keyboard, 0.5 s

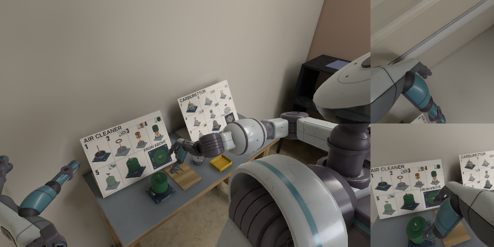R -70 743 750, -57 82 -11, -18 1 98, 58, tips 21 6 153, 21 114 155, 9 55 93. L -316 351 343, -5 -6 100, 99 11 6, 119, tips 21 14 152, 30 -130 154, 6 -130 154. Base. Camera 914, -1 58 82, 100 1 0

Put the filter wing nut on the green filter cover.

R> d18 f30 w29 k1 e19 l1 x27 thumb 3 14 -20 index 3 -16 -16
